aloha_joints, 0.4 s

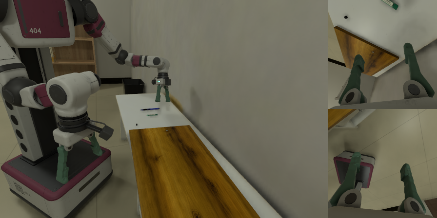R joints 28 -1 85 1 -112 9, 467 -212 164, 0 0 -100, 0 -100 0, 100. L joints 8 41 87 59 -82 -7, 423 401 131, 23 -32 -92, 16 94 -29, 100. Torso joints 535. Camera 798 -448 510, -36 83 -43, 90 43 7
[0.141, 0.708, 1.513, 1.037, -1.424, -0.127, 1.00, 0.491, -0.026, 1.486, 0.011, -1.953, 0.156, 1.00, 0.535]

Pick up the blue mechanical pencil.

[0.135, 0.721, 1.541, 1.047, -1.434, -0.107, 1.00, 0.498, -0.024, 1.505, 0.014, -1.979, 0.158, 1.00, 0.493]
